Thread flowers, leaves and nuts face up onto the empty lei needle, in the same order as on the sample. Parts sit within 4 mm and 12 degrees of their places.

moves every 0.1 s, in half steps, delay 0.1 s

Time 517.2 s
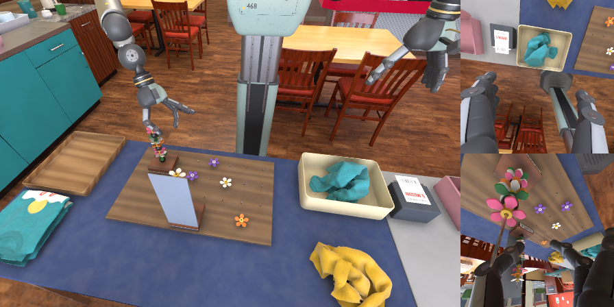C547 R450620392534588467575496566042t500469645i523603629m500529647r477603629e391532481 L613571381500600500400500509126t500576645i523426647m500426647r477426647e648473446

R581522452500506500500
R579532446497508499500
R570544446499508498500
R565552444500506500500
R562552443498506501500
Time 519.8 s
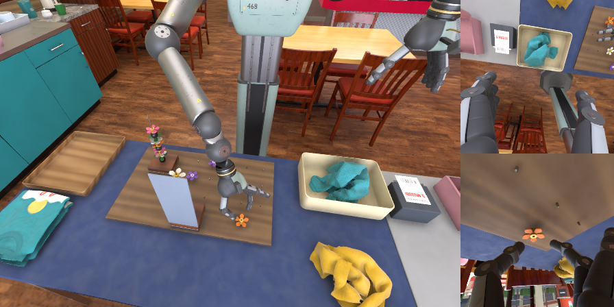C547 R511663338530588464581496558042t500469645i523603629m500529647r477603629e451561418 L614571381499600500400499509126t500576645i523426647m500426647r477426647e648473446

hold
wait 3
R497510499
R494522496
R495526498
R497520497
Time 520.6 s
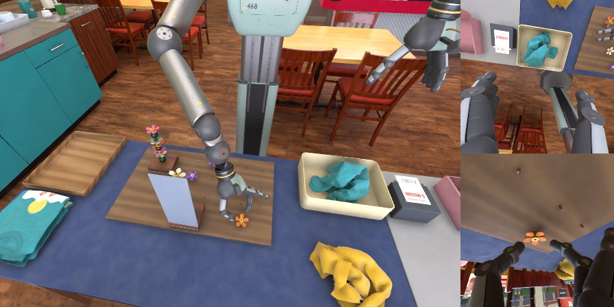C547 R511666338530588464581496558042t500469645i523603629m500529647r477603629e453562419 L614571381499600500400499509126t500576645i523426647m500426647r477426647e648473446

R498520501
R499516503
hold
R496500502
hold
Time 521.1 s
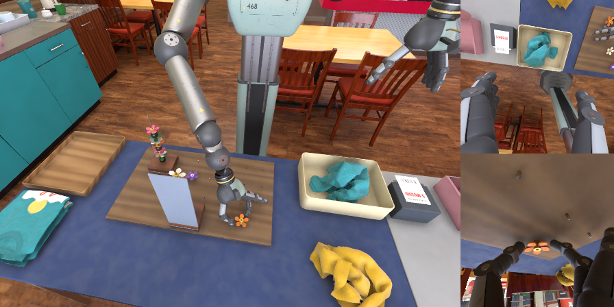C547 R511671337530588463581496558042t500469645i523603629m500529647r477603629e456566419 L614571381499600500400499509126t500576645i523426647m500426647r477426647e648473446

hold
Rt500502500m500498500
R499500503t500505500m500495500
hold
Rt500505500m500495500
Rt500505500m500495500
Rt500505500m500495500
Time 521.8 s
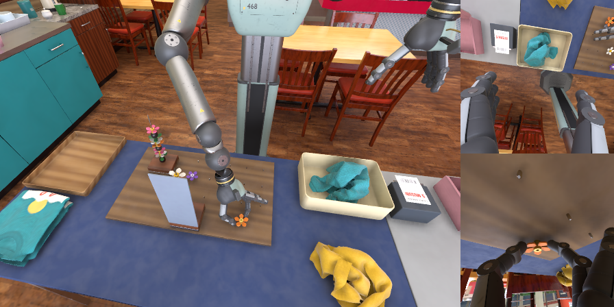C547 R510671337530588463581496558032t500474645i523603629m500524647r477603629e457566419 L614571381499600500400499509126t500576645i523426647m500426647r477426647e648473446

Rt500501500m500499500
Rt500503499i500498501m500494498r500499501
Rt500504498i500495504m500493497r500496504
Rt500505499i500494505m500492498r500494505
Rt500505499i500494505r500494505
Ri500494505r500495504
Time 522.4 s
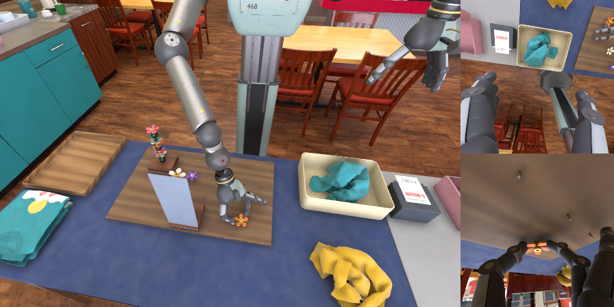C547 R510671337530588463581496558028t500476645i523598633m500522646r477598633e457566419 L614571381499600500400499509126t500576645i523426647m500426647r477426647e648473446

Ri500493505r500494504
R497494503i500494504
R496478506r500496503
R493458508500502500500i500497502r500495503
R474446521500504500500i500497502e448462502
